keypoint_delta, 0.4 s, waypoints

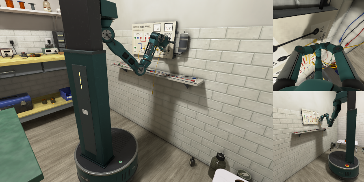R 244 113 1305, 22 63 75, -75 60 -28, 1, tips 0 -5 149, 10 6 152, -9 5 152. Base. Camera 1133, 0 37 93, 100 -1 0

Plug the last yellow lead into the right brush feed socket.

R502502505501498500507494504t500504498i489493493m512493493 B500500500
